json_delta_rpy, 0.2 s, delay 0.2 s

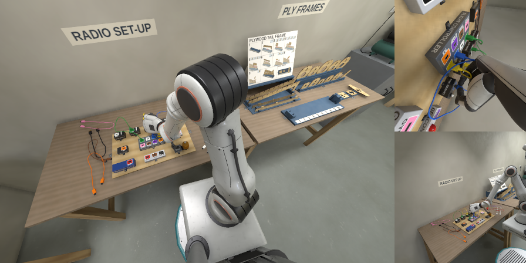R 616 244 58, 84 -23 -49, 20 97 -12, 0, tips 20 50 157, 27 76 157, 9 64 88, -14 61 79, -32 59 72. Base. Camera 11 140 714, 57 -15 -81, -25 -97 0

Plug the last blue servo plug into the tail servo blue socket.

{"arm": {"position": {"x": -1.4, "y": -0.7, "z": -1.5}, "rotation": {"roll": -1.0, "pitch": -0.7, "yaw": 5.9}}}
